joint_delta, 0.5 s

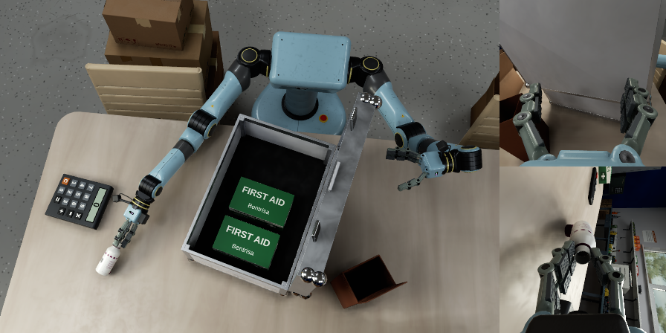R joints 115 26 16 4 -29 -92, 932 -619 67, 88 -40 -26, 23 -11 97, 23. L joints 124 25 50 -85 103 -49, 674 257 355, 23 -97 -9, -94 -20 -27, 104. Torso joints 18. Camera 1193 -89 1637, -36 -6 -93, -11 99 -2

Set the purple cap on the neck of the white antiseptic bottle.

R508499533487413512492
